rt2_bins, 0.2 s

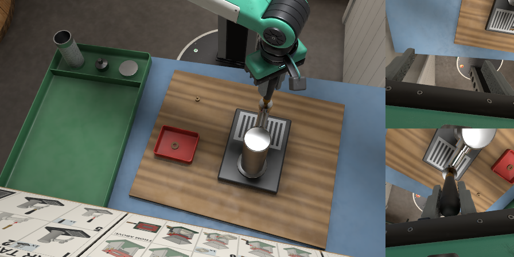R 554 209 1077, 0 1 -100, 69 -72 0, 26. L 499 469 1219, 0 0 -100, 0 -100 0, 110. Camera 1019 225 1785, -41 -19 -89, -30 95 -6

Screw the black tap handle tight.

0 128 128 128 128 129 76 253 128 128 128 128 128 128 0
